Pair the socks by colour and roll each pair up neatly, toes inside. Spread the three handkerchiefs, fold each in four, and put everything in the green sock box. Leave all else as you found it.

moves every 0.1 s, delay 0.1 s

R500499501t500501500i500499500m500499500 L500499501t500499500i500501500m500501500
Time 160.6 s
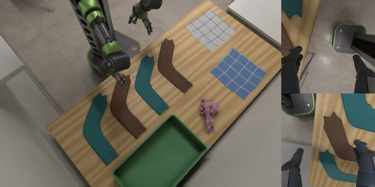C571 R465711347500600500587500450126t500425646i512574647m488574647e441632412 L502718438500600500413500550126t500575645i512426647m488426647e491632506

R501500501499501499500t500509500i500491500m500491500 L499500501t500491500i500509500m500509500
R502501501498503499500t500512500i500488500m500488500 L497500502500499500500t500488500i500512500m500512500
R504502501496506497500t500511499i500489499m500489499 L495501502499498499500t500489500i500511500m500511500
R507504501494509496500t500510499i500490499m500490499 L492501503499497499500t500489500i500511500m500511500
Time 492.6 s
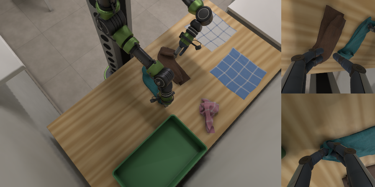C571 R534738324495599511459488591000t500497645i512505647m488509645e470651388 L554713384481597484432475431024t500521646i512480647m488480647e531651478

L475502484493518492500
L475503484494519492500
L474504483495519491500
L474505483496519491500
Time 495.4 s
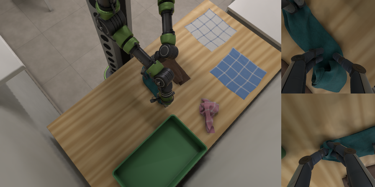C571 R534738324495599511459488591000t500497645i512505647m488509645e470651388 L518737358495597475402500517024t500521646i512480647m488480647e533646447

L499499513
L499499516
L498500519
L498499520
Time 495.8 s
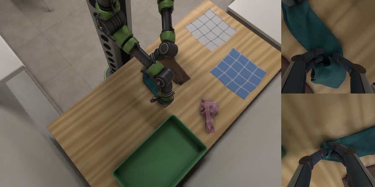C571 R534738324495599511459488591000t500497645i512505647m488509645e470651388 L517737363496597475401500517024t500521646i512480647m488480647e532647453

L497499522
L497499522500499499500
L497499522
L497500521
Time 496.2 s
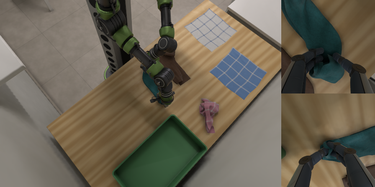C571 R534738324495599511459488591000t500497645i512505647m488509645e470651388 L517736369496597475401500517024t500521646i512480647m488480647e532649459

L497500522
L497500521
L497500522m500501499
L497500521
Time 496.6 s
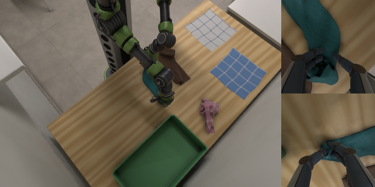C571 R534738324495599511459488591000t500497645i512505647m488509645e470651388 L516736377497597475401501516023t500521646i512480647m488480647e531651469

L497500521
L497501521
L496501522m500499500
L496500521
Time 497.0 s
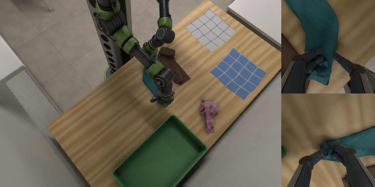C571 R534738324495599511459488591000t500497645i512505647m488509645e470651388 L515737384497597475401501516023t500521646i512480647m488481646e531651476

L496500522
L497500521502500500500m500500501
L497501521504500500500
L497500520505500499500
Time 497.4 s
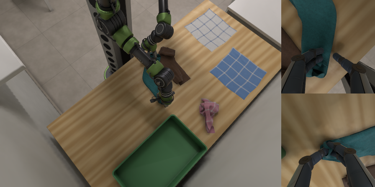C571 R534738324495599511459488591000t500497645i512505647m488509645e470651388 L514737391497597476401501516024t500521646i512480647m488480647e530651482

L496500521505500499500
L496500521505500499500
L496501521506500499500
L496500520506500499500
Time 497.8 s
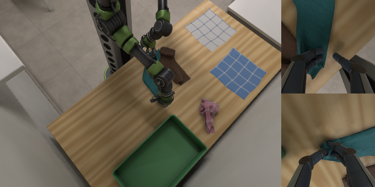C571 R534738324495599511459488591000t500497645i512505647m488509645e470651388 L513737399498598483401501516023t500521646i512480647m488480647e530651486

L496499520506500499500m500500499
L496499521507500499500
L497498520507500499500
L497496519507500499500
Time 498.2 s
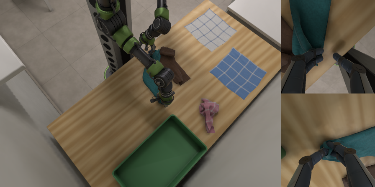C571 R534738324495599511459488591000t500497645i512505647m488509645e470651388 L512737405499599489401501516023t500521646i512480647m488480646e531651488

L497496519507500499500
L497496518506500499500
L497496515505500499500
L497496511504500500500
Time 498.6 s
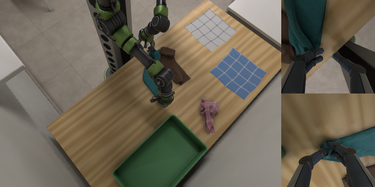C571 R534738324495599511459488591000t500497645i512505647m488509645e470651388 L511735412500600497401501516023t500521646i512480647m488480646e531650491

hold
L499499503
hold
hold
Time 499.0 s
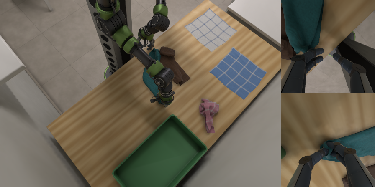C571 R534738324495599511459488591000t500497645i512505647m488509645e470651388 L511735413500600500401500517023t500521646i512480647m488480646e531650492

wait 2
L503498501500497499500t500504500i500496500m500496500
L506496502500494500500t500505500i500495500m500495500
L510494504500490500500
L513493506500486500500
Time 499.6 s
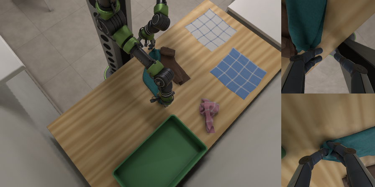C571 R534738324495599511459488591000t500497645i512505647m488509645e470651388 L512734413500600500401500513031t500525646i512477647m488477646e531650492

L516492506500483500500
L517491505500482500500i500499500
L517491505500481500500
L516492504500481499500
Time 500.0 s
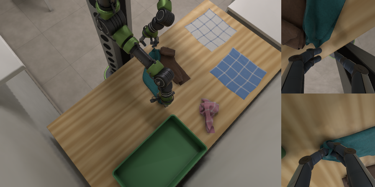C571 R534738324495599511459488591000t500497645i512505647m488509645e470651388 L518731415500600500400500490033t500526646i512475647m488475646e529649499

L514494504500480499500
L513495502500481499500
L510497501500481500500
L508498499499481500500
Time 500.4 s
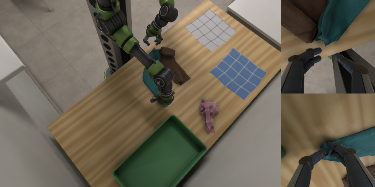C571 R534738324495599511459488591000t500497645i512505647m488509645e470651388 L523729416500600500405500468033t500526646i512475647m488475646e527648503

L506499497499481501500
L505499497499481501500
L505500497499481501500
L504500497498481501500
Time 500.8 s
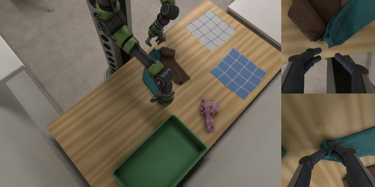C571 R534738324495599511459488591000t500497645i512505647m488509645e470651388 L525729415499600500414499450033t500526646i512475647m488475646e526647505

L503500496498480501500
L502500496498480501500
L502500496498481501500
L502501497498481501500
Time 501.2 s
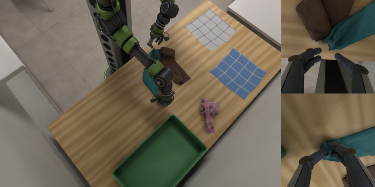C571 R534738324495599511459488591000t500497645i512505647m488509645e470651388 L526729414498600497430497429033t500526646i512475647m488475646e526646508

L502501496498481501500
L502501497498481501500
L502501497498481501500
L502501497498481501500
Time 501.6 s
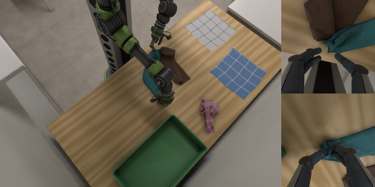C571 R534738324495599511459488591000t500497645i512505647m488509645e470651388 L527729412497600495447494415033t500526646i512475647m488475646e526645510

L502502497498481501500
L503503497499481501500
L503505498499482500500
L504508498499485500500
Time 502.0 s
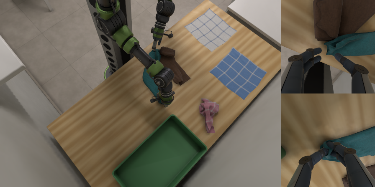C571 R534738324495599511459488591000t500497645i512505647m488509645e470651388 L528730411498600493468492406033t500526646i512475647m488475646e528645512

L503512499499488500500
L503514499499492500500
L502511500500495500500
hold
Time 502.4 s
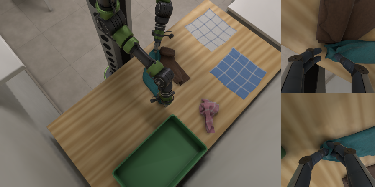C571 R534738324495599511459488591000t500497645i512505647m488509645e470651388 L529735411498600492479492403033t500526646i512475647m488475646e529645511

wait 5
L500500500
hold
hold
hold
L499501499
hold
